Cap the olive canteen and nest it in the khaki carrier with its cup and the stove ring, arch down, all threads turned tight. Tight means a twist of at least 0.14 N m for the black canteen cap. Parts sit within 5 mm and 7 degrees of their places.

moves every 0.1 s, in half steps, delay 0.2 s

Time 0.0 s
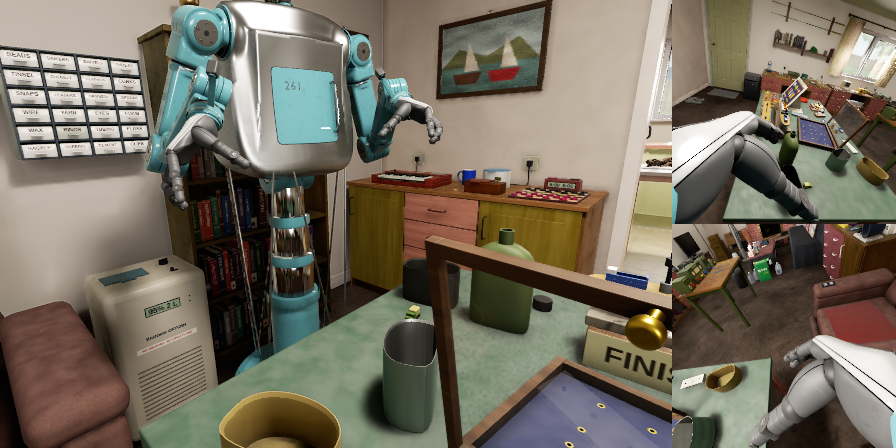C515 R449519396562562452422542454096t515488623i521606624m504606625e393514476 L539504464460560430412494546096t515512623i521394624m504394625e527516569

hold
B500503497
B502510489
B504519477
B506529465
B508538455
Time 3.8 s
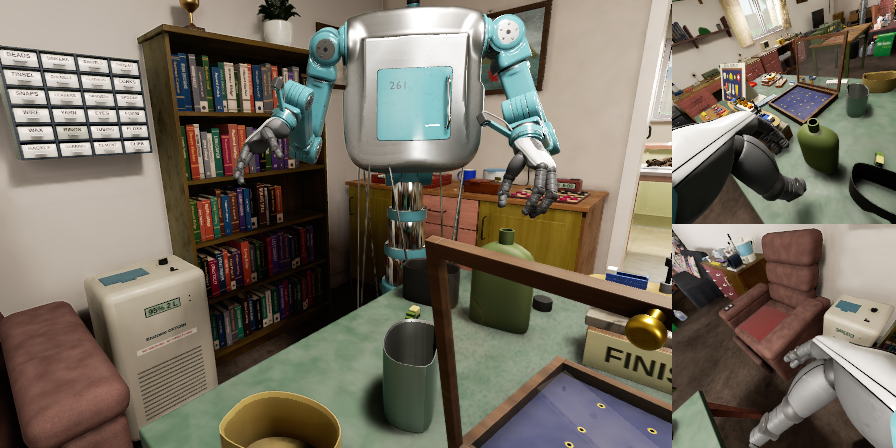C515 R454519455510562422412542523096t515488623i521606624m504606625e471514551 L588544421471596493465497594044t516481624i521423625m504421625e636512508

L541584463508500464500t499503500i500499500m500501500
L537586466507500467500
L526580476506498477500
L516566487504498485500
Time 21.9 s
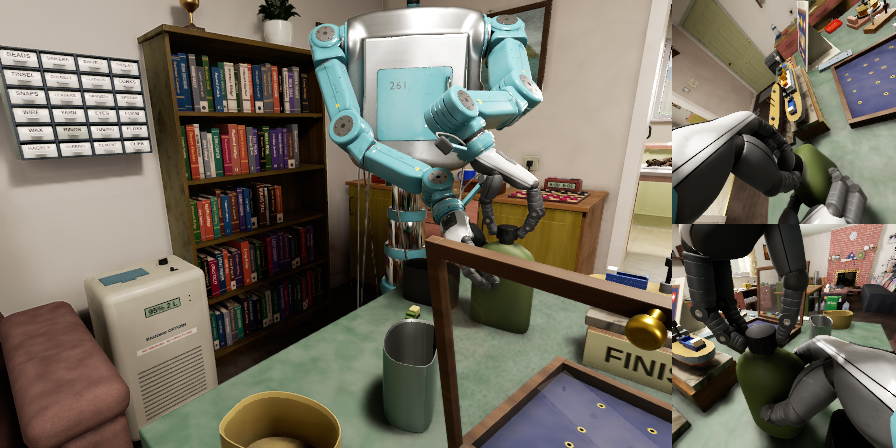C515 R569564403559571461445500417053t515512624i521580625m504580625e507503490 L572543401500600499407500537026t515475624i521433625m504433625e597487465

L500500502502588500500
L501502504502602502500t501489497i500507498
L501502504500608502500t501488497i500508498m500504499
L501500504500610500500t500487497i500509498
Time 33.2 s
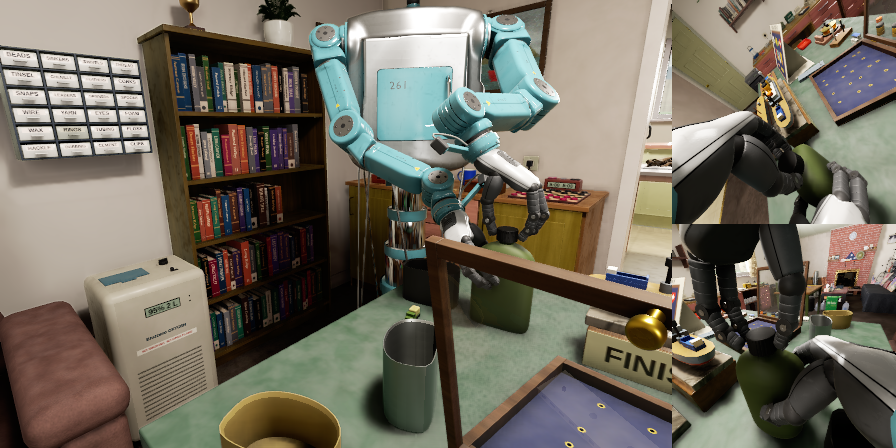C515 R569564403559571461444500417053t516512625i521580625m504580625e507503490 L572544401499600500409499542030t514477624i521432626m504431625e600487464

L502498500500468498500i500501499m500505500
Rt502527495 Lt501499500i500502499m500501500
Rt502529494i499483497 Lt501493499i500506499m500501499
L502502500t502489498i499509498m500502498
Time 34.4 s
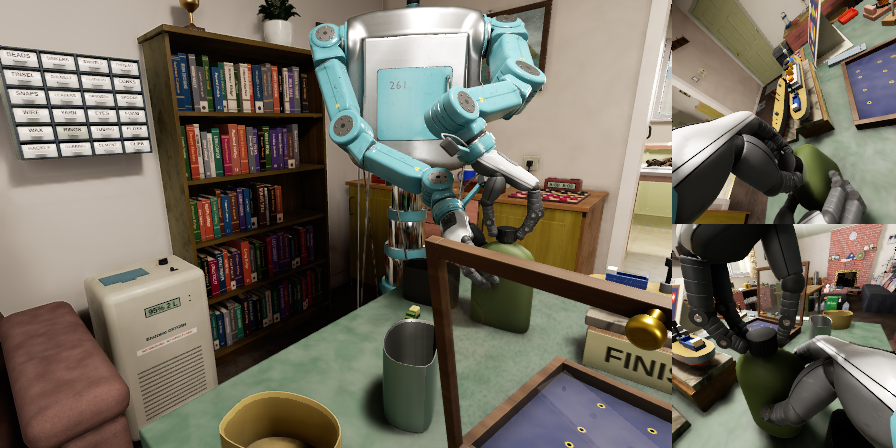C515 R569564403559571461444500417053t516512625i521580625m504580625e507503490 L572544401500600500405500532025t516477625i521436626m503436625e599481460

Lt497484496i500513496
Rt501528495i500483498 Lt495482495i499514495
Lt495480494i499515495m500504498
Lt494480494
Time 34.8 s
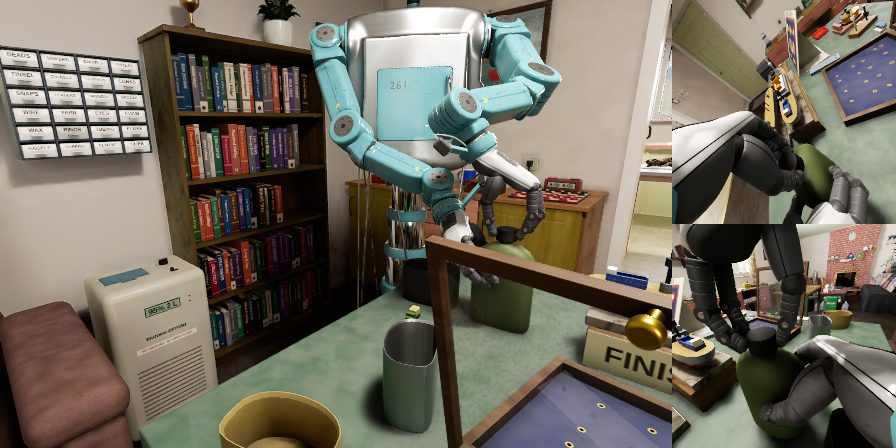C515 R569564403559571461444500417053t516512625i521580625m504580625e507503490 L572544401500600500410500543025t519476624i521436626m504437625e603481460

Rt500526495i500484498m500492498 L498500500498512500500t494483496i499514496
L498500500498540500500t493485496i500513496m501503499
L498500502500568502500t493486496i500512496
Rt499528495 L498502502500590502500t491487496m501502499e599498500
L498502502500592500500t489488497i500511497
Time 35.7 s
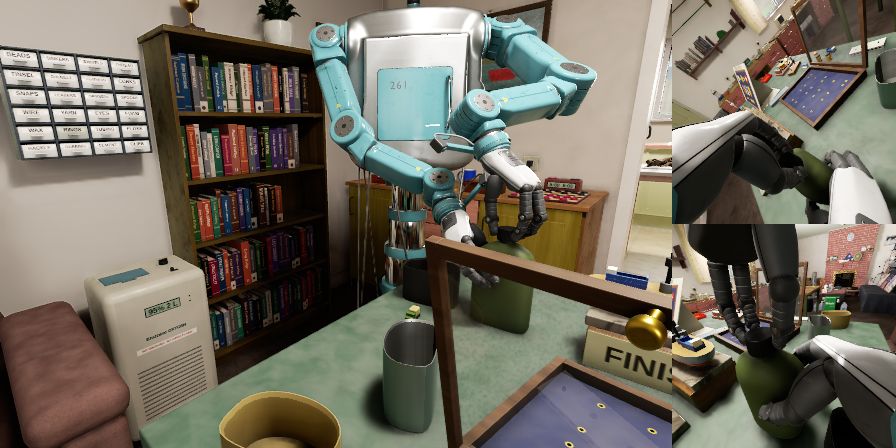C515 R569564403558571459443500418053t516511625i521579625m504579625e508503490 L572544401499600500432500573024t520474624i522436626m504435625e614483461

hold
Rt500530494 Lt494492498i499507498m500503499
Ri499484497 Lt498497500i500502500m500501500
Lt500501500i500499500m500499500
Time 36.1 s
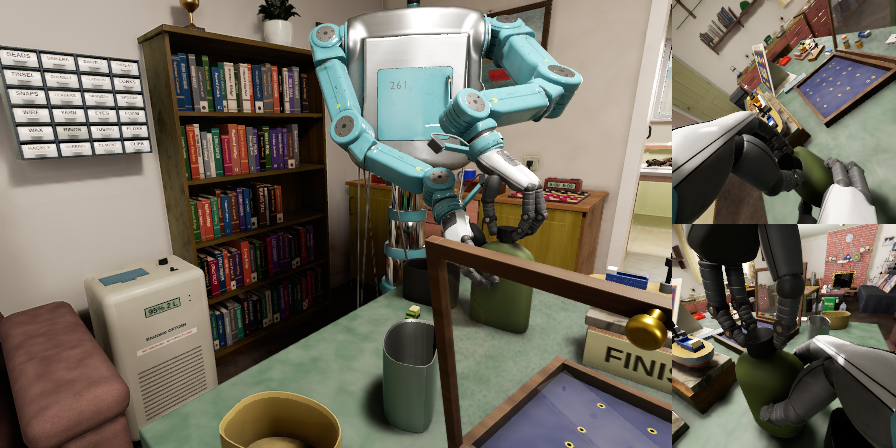C515 R569564403558571459443500418053t515511625i521579625m504579625e508503490 L572544401499600500430500571024t518475624i522437626m504435625e614483461

Lt499501500i500499500m500498500
Lt498502500i500499500m500498500
Lt498502500i500498500m500497500
Lt498506500i500493499m500494500
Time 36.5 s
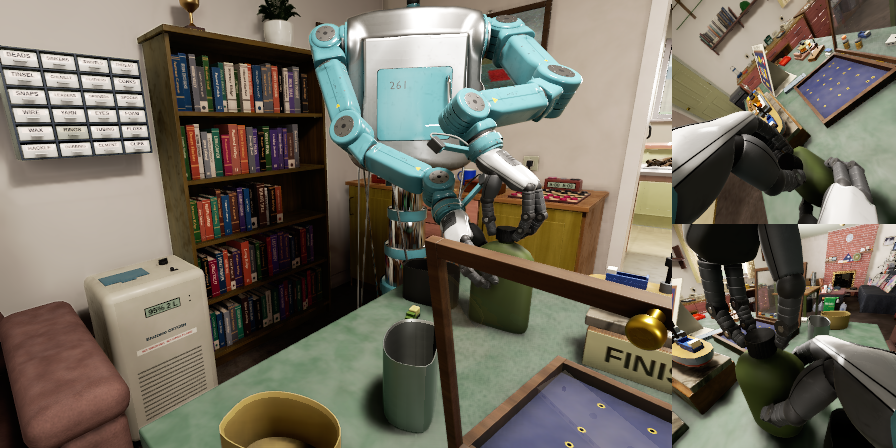C515 R569564403558571460443500418053t514512625i521579625m504580625e507503490 L572544401499600500430500571027t520477624i522435626m504434625e614483461

Lt496506500i500491499m500494500
Rt502528495m500491499 Li499493500
Lt498500500i499497500m500498500
L500500500500496500500t499497500
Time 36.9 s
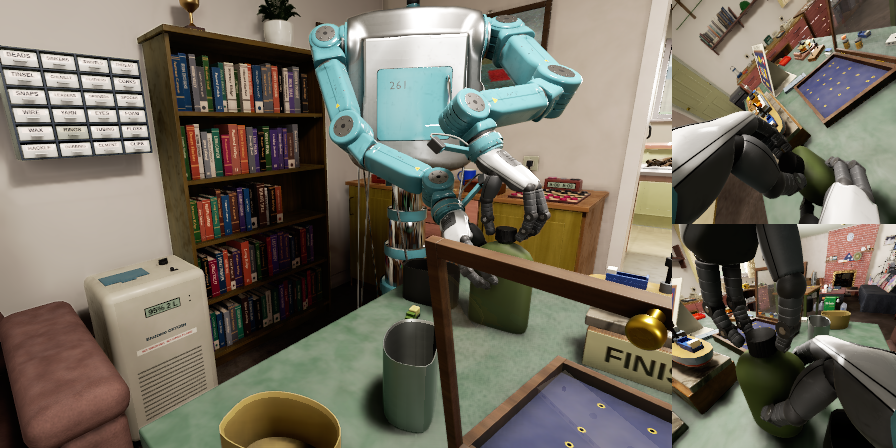C515 R569564403558571460443500418053t515512625i521580625m504580625e507503490 L572544401500600500430500571041t516483624i522426625m504427625e614483461

L500500502500480500500
Rt501526495i500484498 L500500502502460500500t499496500i500503500m500503500
L500498500502442500500t499495500i500505500m500505500
L500498500500434500500t500495500i500505500m500505500
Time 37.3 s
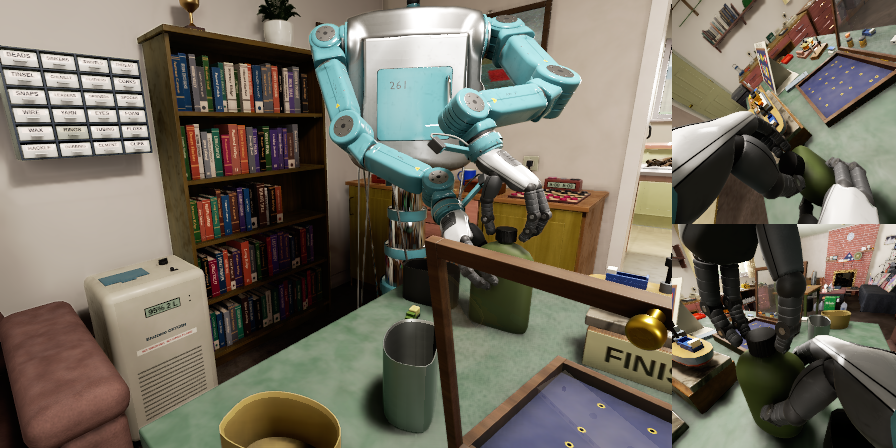C515 R569564403558571460443500418053t515512625i521580625m504580625e507503490 L572544401499600500421500561038t515480624i521427625m504427625e610483461

Rt501528494i499482497 L498500500500438498500t500499500i500505500m500505500e422468496
Rt501529494i499481497m501490498 L500500500500448498500t501501500i500505500m500505500
L502496498500468500500i500502500m500505500
L500498500500488500500i500499500m500505500
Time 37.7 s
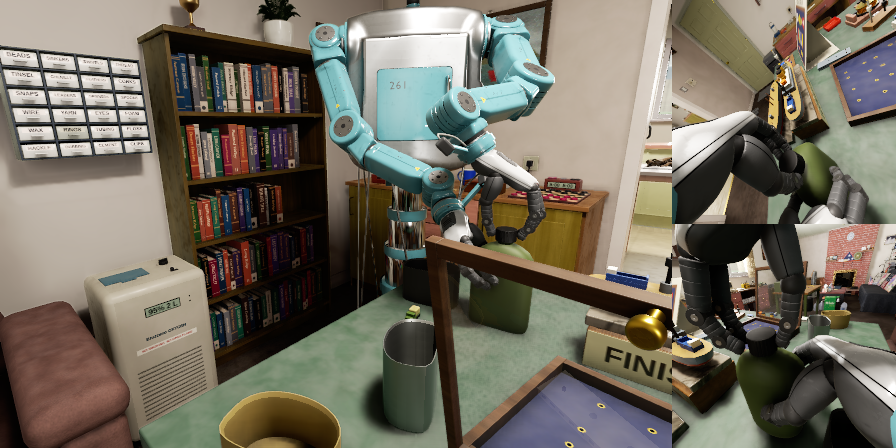C515 R569564403558571460443500418053t515513624i521580625m504580625e507503490 L572544402500600500403500526030t514478625i521432625m504433625e594478460

L500500500m500505500
Lt501495499i500504499m500501499
Lt501492499i500506499m500501499
Rt501527495i500482498m500490498 Lt501490499i500506499m500502499
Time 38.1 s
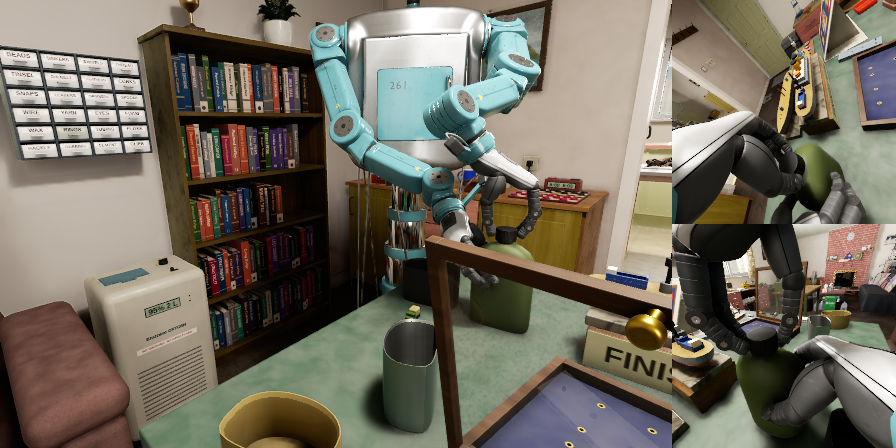C515 R569564403558571460443500418053t515513624i521580625m505580625e507503490 L572544402500600500401500516029t515479624i521433625m504436626e592477460

Lt501489498i500507498m500504498
L500498500500508500500t501488497i499509498m500505498e517496493
L500500500500524500500t501487497e541498487
L500500500500538500500
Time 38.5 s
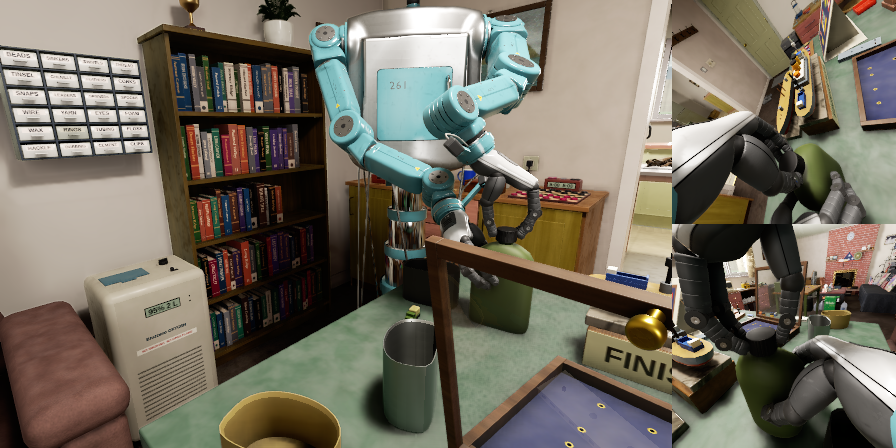C515 R569564403558571460443500418053t515513624i522580626m504580625e507503490 L572544402500600500402500518026t515476624i521434625m504436625e593477460

L500500500500542500500t500485497i500511497m501505498
Rt501526495i499483497m500491498 L500500500500532500500t498486497
L500500500500516500500t497485496i500512496
Lt496483495i500514496
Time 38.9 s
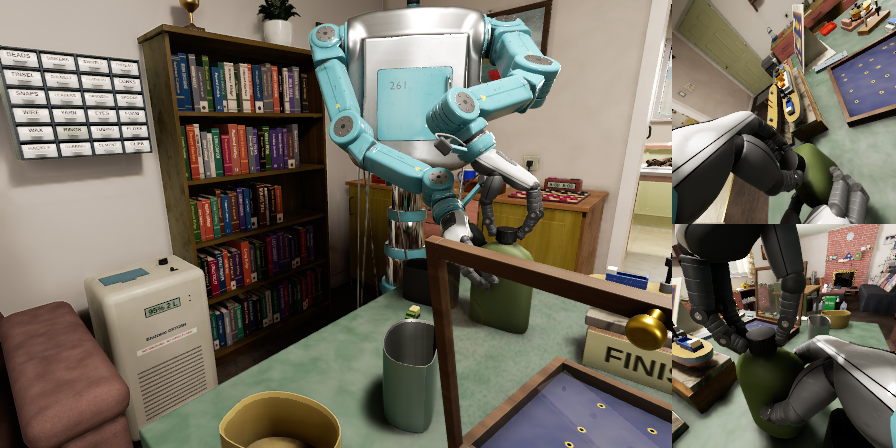C515 R569564403558571460443500418053t516512625i521580626m504580625e507503490 L572544401500600500410500544025t519476624i521434626m504438625e603478458

Lt495482495
Rt500528495m500491498
L500500500500504500500
L500500500500518500500
L500500500500528500500t494482495
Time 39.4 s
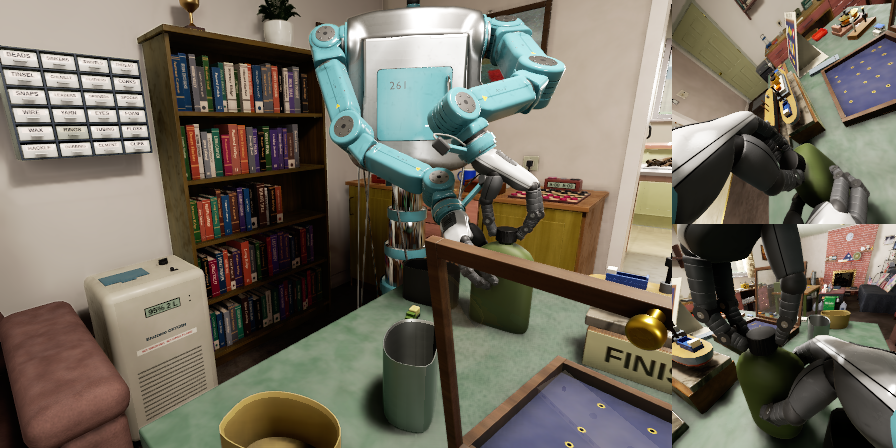C515 R569564403558571460443500418053t516512625i521580626m504580625e507503490 L572544401500600500410500544024t519475624i522434626m504438625e604478458

L500500500502522500500
Rt498528494i500482497 Lt492482495
L498500500500504502500
Rt498529494 Lt490483495
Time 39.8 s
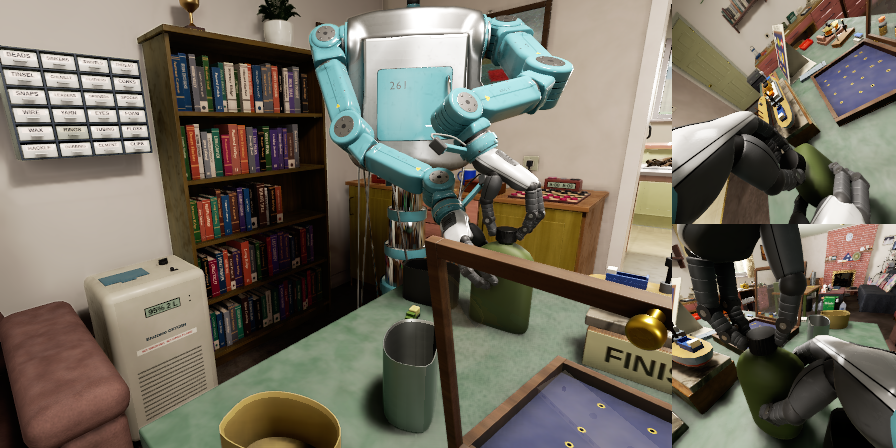C515 R569564403558571459443500418053t517512625i521580625m504579625e508503490 L572544401500600500417500556024t520475624i521434626m504438625e608479458

hold
L500500500
Rt498515498i500491499m501496499 Lt494491498i500507498m500502499
Rt500500499i500499500m500499500 L500500500500504500500t501500500i500501500m500501500
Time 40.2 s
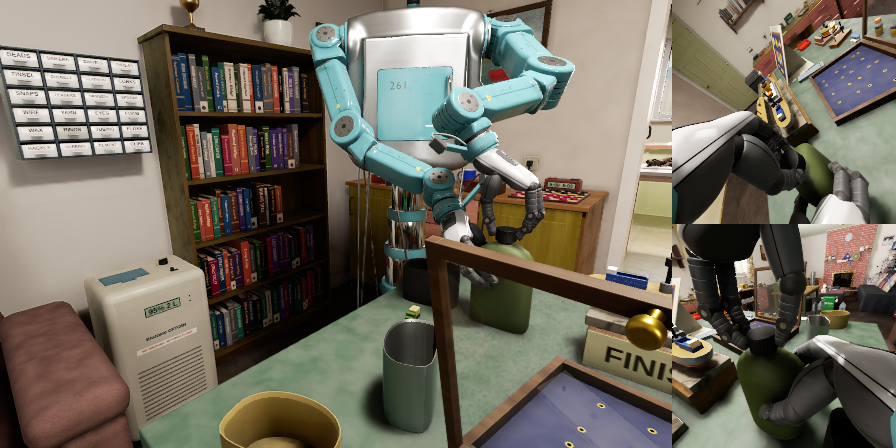C515 R569564403558571459443500418053t517512625i521580625m504579625e508503490 L572544401500600500417500556024t520475624i521434626m504438625e609479458

Rt500499500i500501500m500501500e493496493 Lt500501500i500499500m500499500
R498500500t500499500i500502500m500502500 L500498500t499502500i500499500m500498500
R498498500t500499500i500502500m500503500 Lt498502500i500498500m500497500
R496496503t499498500i500503500m500503500e487496492 L500494500t498502500i500498500m500497500
R489488506t499493500i500508500m500508500e470498491 L502488500t497508500i500492500m500489501
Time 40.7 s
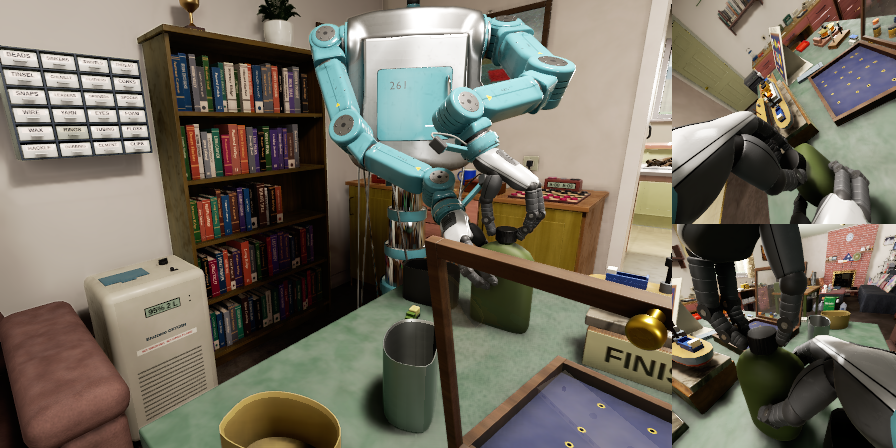C515 R569564403558571460443500418058t518509624i521582625m504582625e506503490 L572543402500600500418500557029t521478624i521431626m504436625e609479458

R480476511t498490500i500510500m500510500e449506496 L502482500t496506500m500489500
R466460526502500502500t498493500e424514504 L504478499t496503500i500495499
R451442538503500506500m500505500e405514511 L510472498m500496500
R448442543508498513500t499497500i500504500m500505500e416504507 L522470499
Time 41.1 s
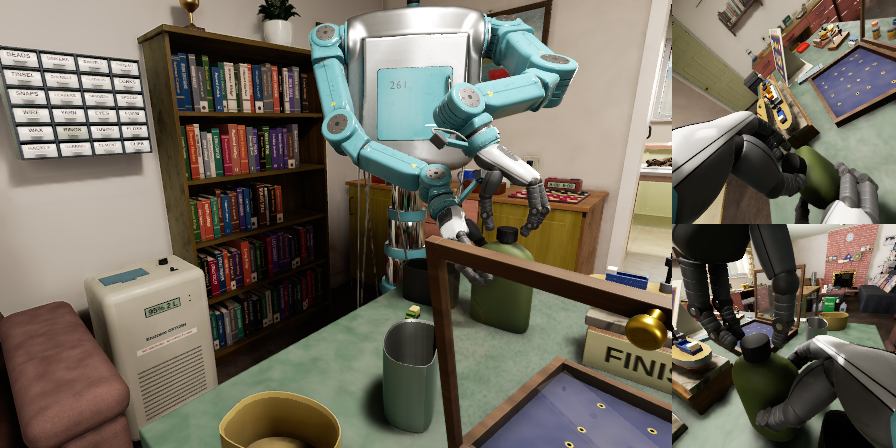C515 R565559406558571460443500418076t516500625i521592626m504591625e496504489 L573540401500600500418500557044t517483625i521424626m504425625e611477457

R461460537514496522500t500494500i500507500m500507500e449492496 L534472497t499500500
R476478530519496529500e481486485 L548474496500498500500
R484490525519496533500e501486480 L554478495
R485494523519496533500e511484478 L556482495
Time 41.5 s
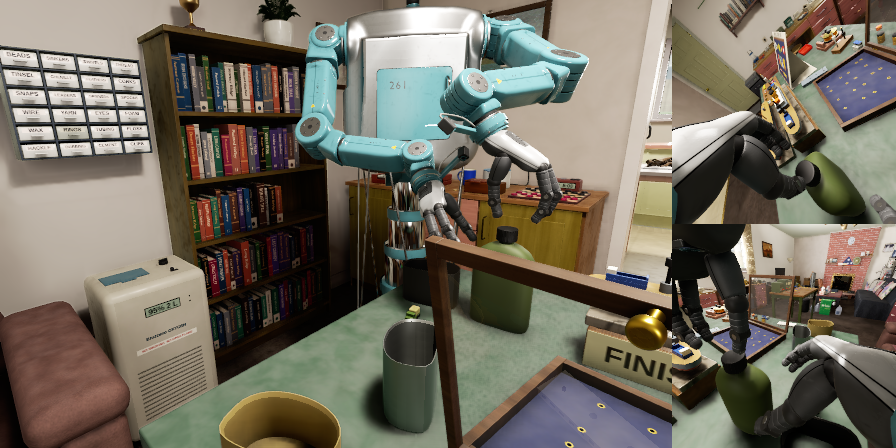C515 R556550413550580466445499417088t515495625i521598626m504598625e484503489 L578535401500600500418500557045t516483625i522423625m504423625e618475457

R487496522521496533500e515484477 L558484495
R487496522521496533500 L556486495
R490496524521496533500 L550490496e541486504
R487496522521496533500 L542490497
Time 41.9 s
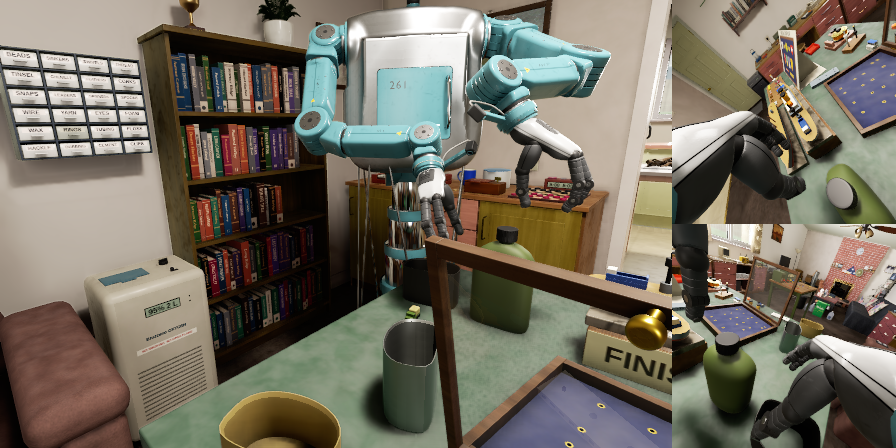C515 R552550420527595482447499415091t515494624i521600625m504599625e487500484 L591531400500600500418500557045t515483625i522423625m504423625e629473458

R487498522521496531500 L538490498
R489512520519496527500 L530494499
R492534515515496520500
R495538509508498513500 L504500499
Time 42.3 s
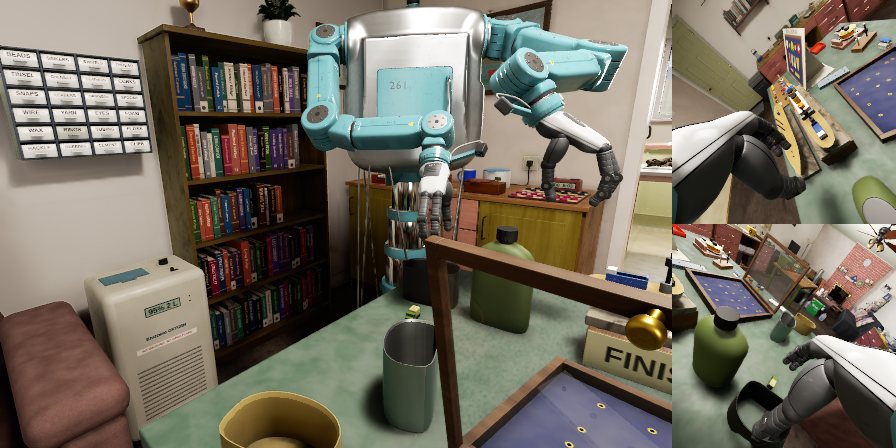C515 R549550425506600496450500413091t515494624i521600625m504599625e492498481 L599529399499600500418500557045t515483625i522423625m504423625e636471459

R496522503
hold
hold
hold
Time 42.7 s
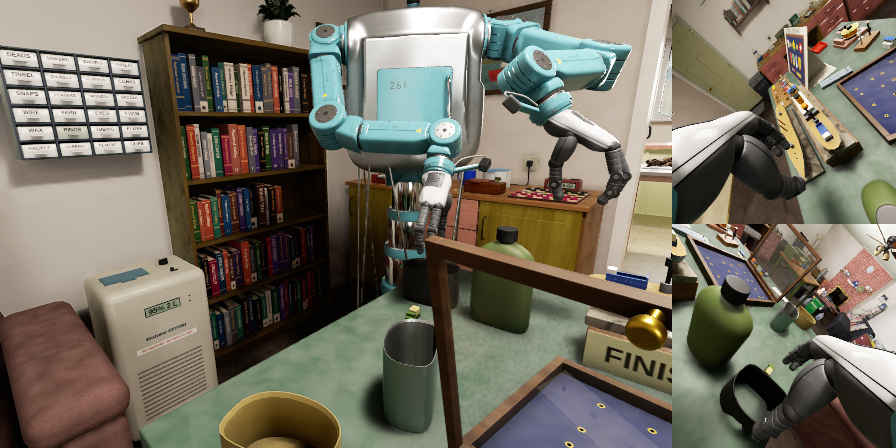C515 R548555426500600500451500413091t515494624i521600625m504599625e495498482 L600529399500600500418500557045t515483625i522423625m504423625e636471459

hold
R500518502502502500500
R498536502502504500500
R496550503500504500500e513506508
R496552501498504500500t500502500i500498500m501498500e512500502
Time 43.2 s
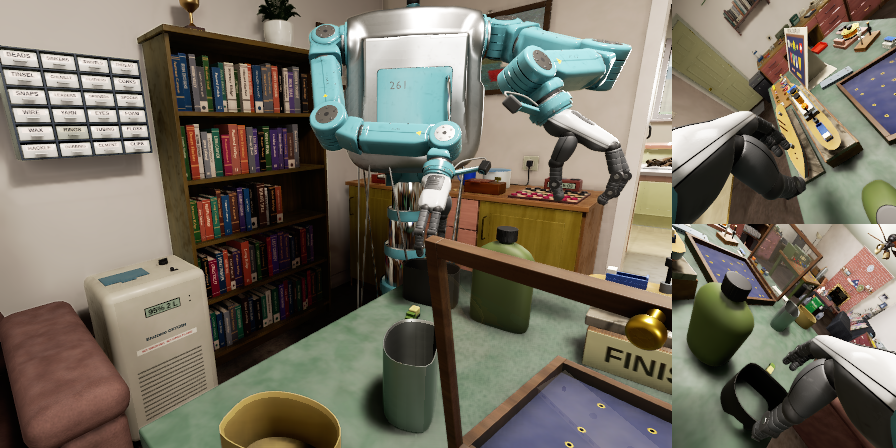C515 R547560427500600501450501414091t515494624i521600625m504599625e496499483 L600529399500600500418500557045t515483625i522423625m504423625e636471459

R498544500t500504501i500497501e511494494
R500532500t500515502i500491502m500494501e509492493
R500518498t500502500i500499500m500499500e505494495
Rt500510501i500494501m500496500
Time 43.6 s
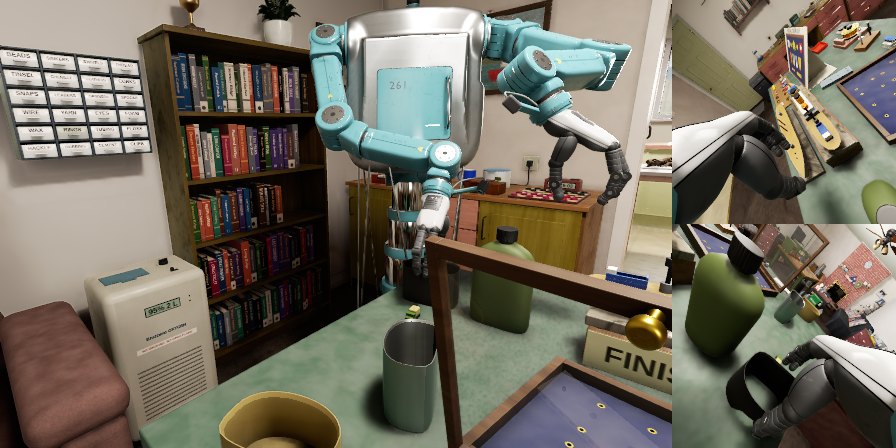C515 R547568427500600500448500414082t515499626i521596626m504597625e498498482 L600529399500600500418500557045t515483625i522423625m504423625e636471459

Rt500494499i501504499m500502500
Rt500500499i500501500m500498500
Rt500512500i500493500m500494500
Rt500499499i500499499m500495500
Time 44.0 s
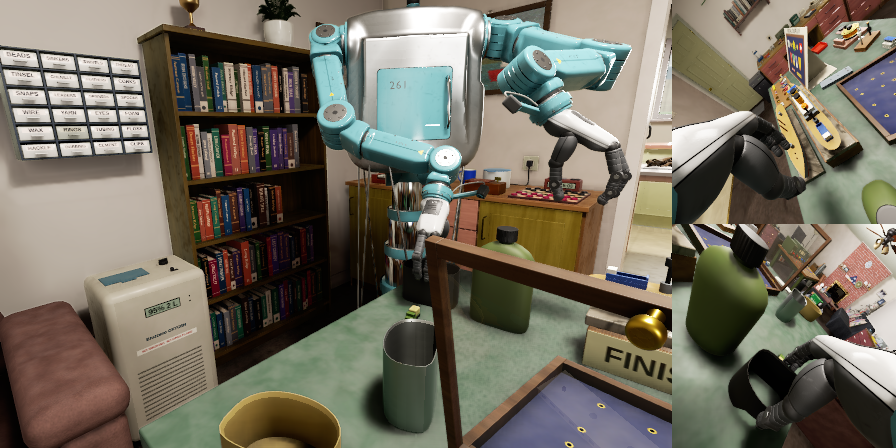C515 R547569427500600500448500414078t515502625i521595626m504594625e499498482 L600529399500600500418500557045t515483625i522423625m504423625e636471459

Rt500496499i500496499m500495500
Rt500506500i500499500
Rt501526498i500487501m500490499
Rt502541493i499477499m500486498
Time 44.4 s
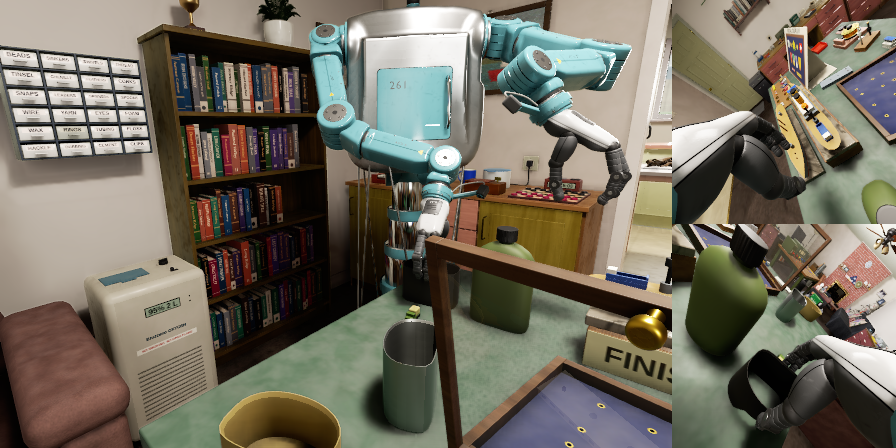C515 R547569426500600500448500414071t515503625i521590626m504589625e499498482 L600529399500600500418500557045t515483625i522423625m504423625e636471459

Ri499477499m500484498
Rt502536493i500476498m500483497
Rt501531495i500479499m500484498
Rt500527496i500483499m501486498
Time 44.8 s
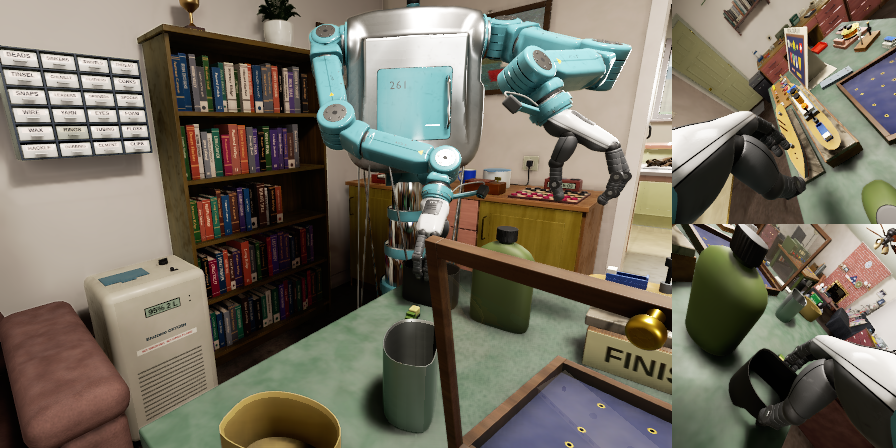C515 R547569427500600500448500414066t516508625i521589626m504589625e499498482 L600529399500600500418500557045t515483625i522423625m504423625e636471459

Rt500523498i500487500m501490499
Rt500519498i500490500m500492499
Rt500516499i500493500m500493499
R500488500t500522498i500488500m500489499
R496468501t500523498i500487500
R484446499498504498500t501525497i500485499m500487498
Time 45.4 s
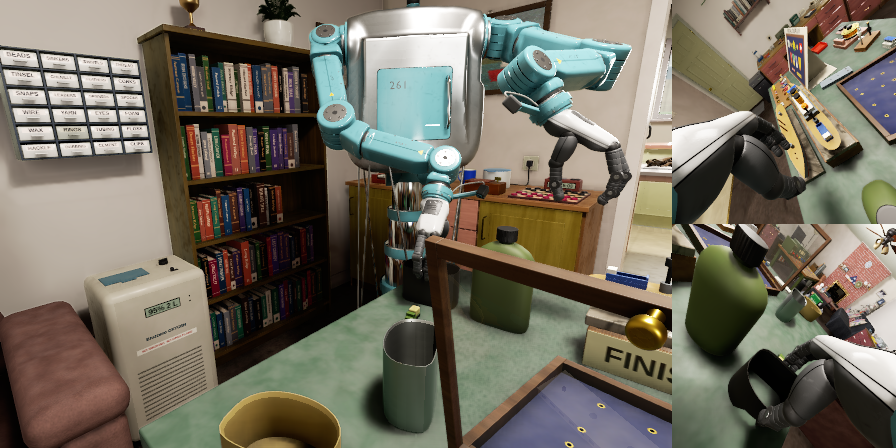C515 R547569427500600500448500414067t515507625i521589626m504589625e498498482 L600529399500600500418500557045t515483625i522423625m504423625e636471459

R465432499494508499500
R445428499489510498500
R431432501488512498500t501523498i499488500m500489499e420488494
R421438500487514496500t500521498i499490500m500490499
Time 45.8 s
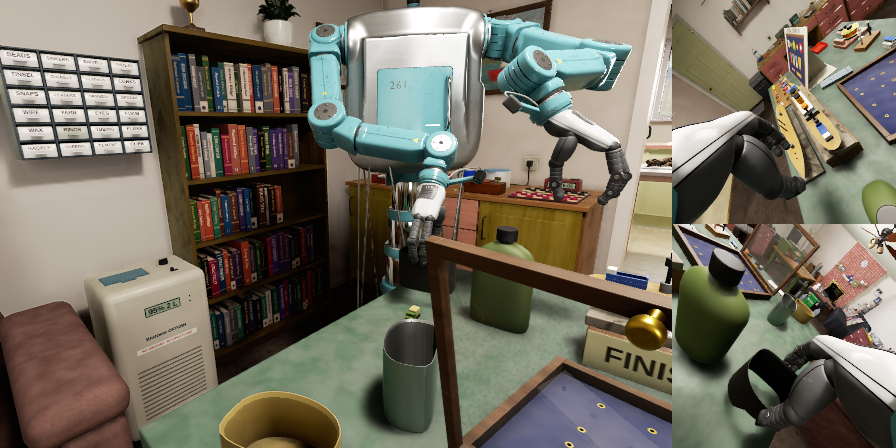C515 R542557426501600497445498416067t515506625i521588626m504588625e488497480 L600529399500600500418500557045t515483625i522423625m504423625e636471459

R419438499487514496500t500519498i500491500
R419440499485514496500t500518499i500491500m500491499
R421440498485514496500t500517499i500492500
R427446499487514496500t500516499e435480512
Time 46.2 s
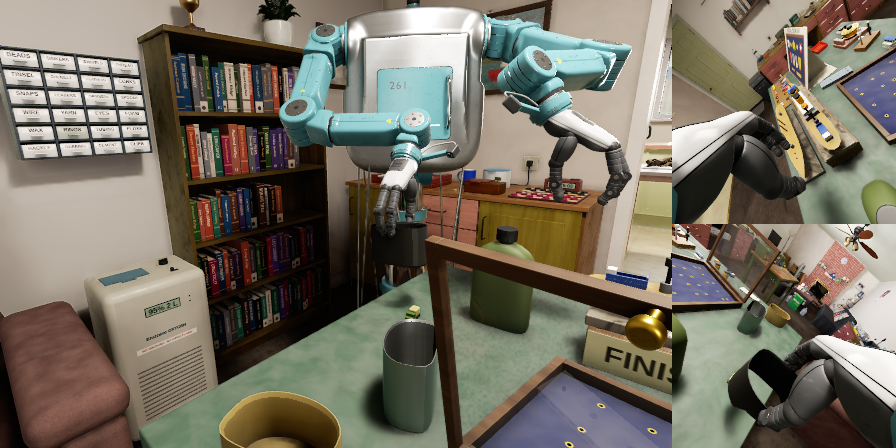C515 R526544426503599487437492422067t515506624i521588626m504588625e471494482 L600529399500600500418500557045t515483625i522423625m504423625e636471459

R439454500489510498500i500493500e447478508
R460468500494506499500
R482486501t500515499m501492499
R496496499500502500500
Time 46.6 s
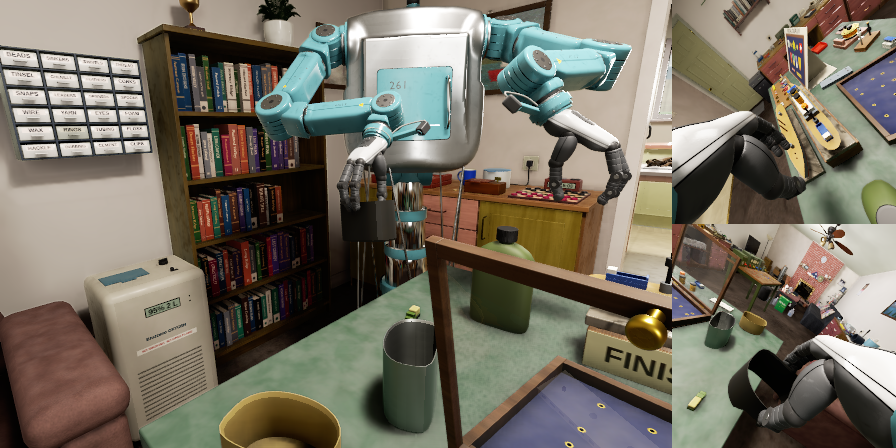C515 R511533425504597477431487429068t515506624i521589626m504588625e459490484 L600529399500600500418500557045t515483625i522423625m504423625e636471459

hold
R502500500t500515500i500494501m500492500
Rt500514500m500493500
Rt500513500i500495500 B500496505
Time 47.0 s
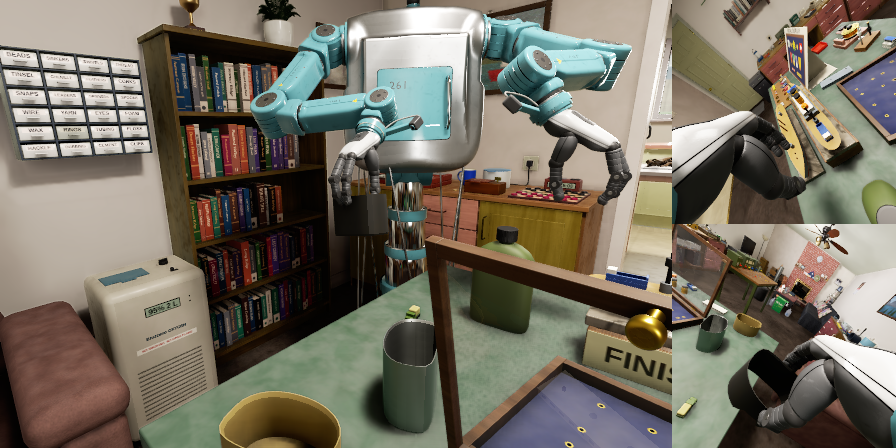C515 R510532425504597477430487430068t515506624i521588626m504588625e459490484 L600529399500600500418500557045t515483625i522423625m504423625e636471459

Rt500518499i500491500m500491499 B501489515
Rt501525498i500487500m500488499 B503482526
B504475536
Rt501524498 B505468545
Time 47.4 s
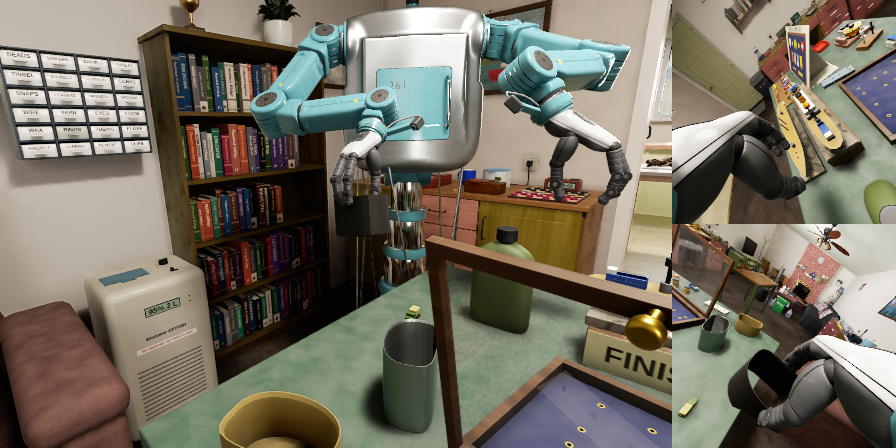C515 R511532424505597478433487427067t515506624i521588626m504588625e457490480 L601529401499600500415500553045t515483625i522423625m504423625e635471462

Rt501523498i499488499 B505461554
Ri499489499m500489498 B507456561
B508452568
Rt501521498i500490500m500490498 B509449573
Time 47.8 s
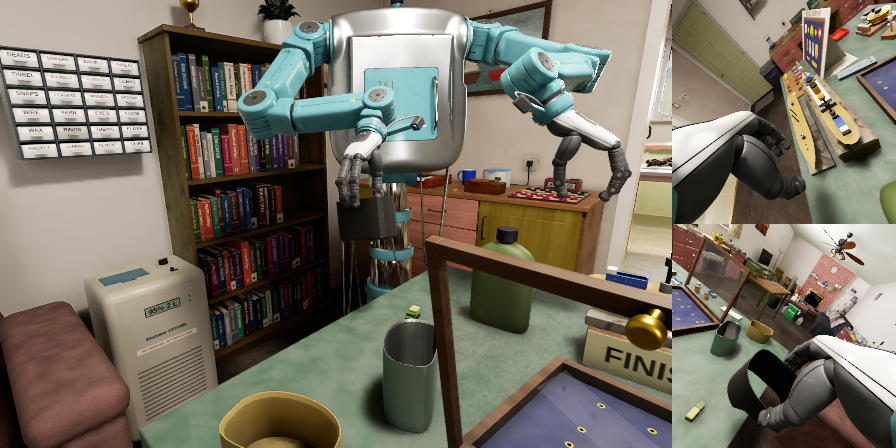C515 R514532417509597479445487417067t515506624i521588626m504588626e452490464 L606528409499600500408500539045t515483625i522423625m504423625e630471474

Rt501519499i500492500m501491499 B509446577
Rt500517499i500493500m501492499 B510444578
Rt500516499i500494500 B510444579
Rt500515499 B510445579
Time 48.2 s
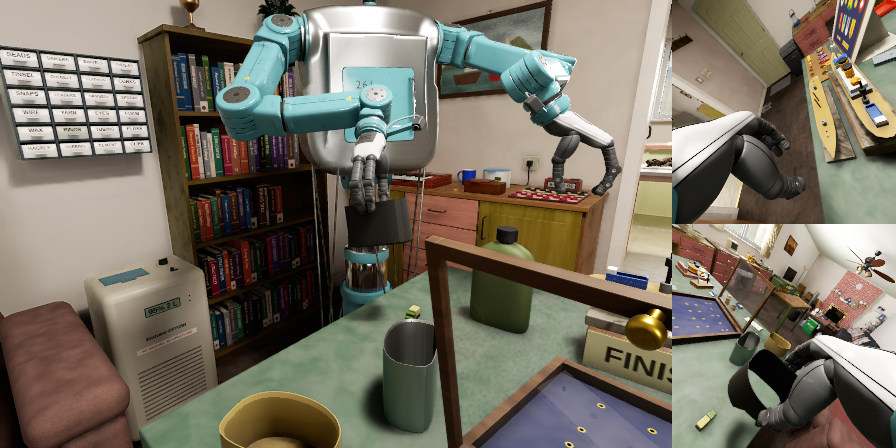C515 R519532408513597481466487407067t515506624i521588625m504588625e448490440 L611528421500600500401500517045t515483625i522423625m504423625e620471491

B510446577
B509449573
Rt500514500i500495501m500493500 B508452568
Rt500513500 B507456562
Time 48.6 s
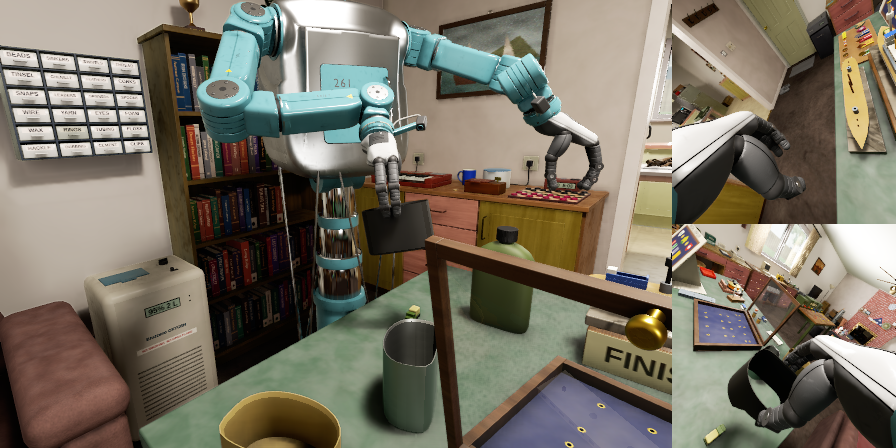C515 R527532400517597485488487402068t515506624i521589625m504588625e450490415 L613529435500600500400500494045t515483625i522423625m504423625e605471504

Ri500495500 B506462554
Rt500517499i500491500m500491499 B505468546
Rt500523498i500488499m500489498 B504474537
B502481527
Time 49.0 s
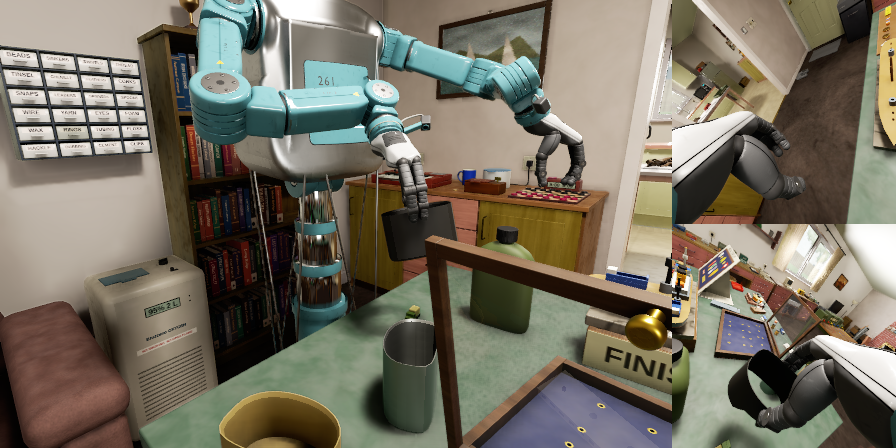C515 R534533396520597488505487401068t515506624i521589626m504588626e456490397 L613529444500600500403500477045t515483625i522423625m504423625e593471511

Rt500522499i500490500 B501489516
Rt500519499i500492500m500491499
Rt500517499i500493500m500492499
Rt500515499i500494500
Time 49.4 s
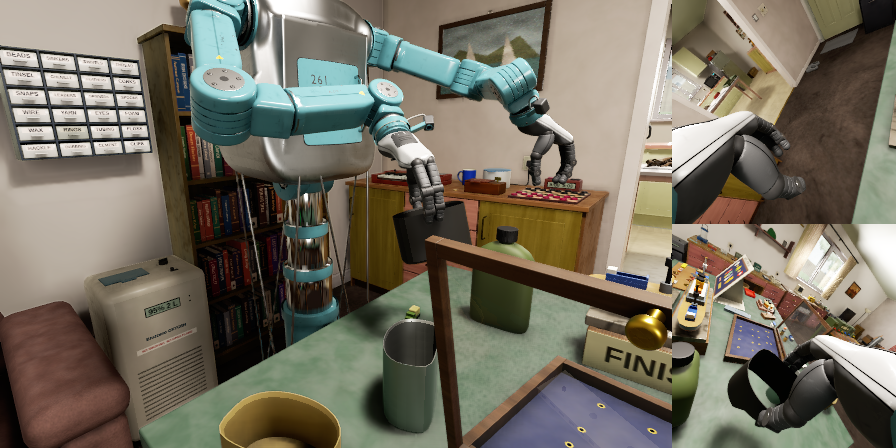C515 R536532395520597489511487401067t515506624i521588625m504588625e458490392 L612528447500600500404500472045t515483625i522423625m504423625e589471513

hold
hold
Rt500514500i500495501
Rm501493500
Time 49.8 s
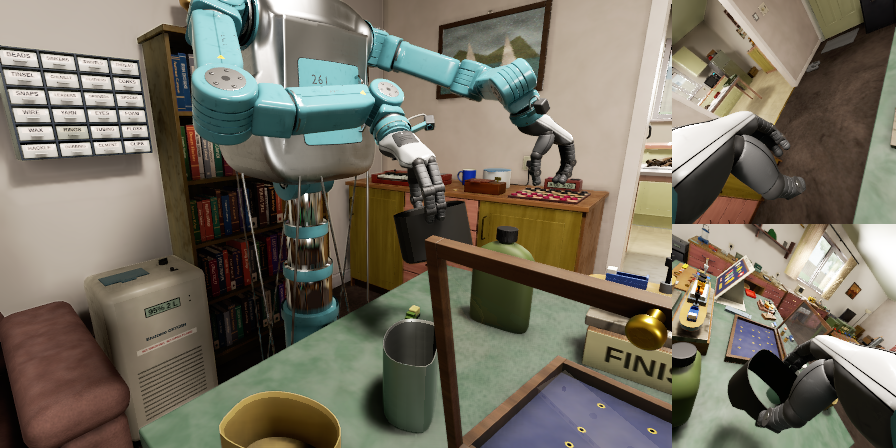C515 R536532395520597489510487401068t515506624i521588625m504588625e458490392 L612529447500600500404500472045t515483625i522423625m504423625e589471513

Rt500513500i500495500
Rt501517499i500492500m500491499
Rt501523498i499488499m500489498
Rt501524498i499488500
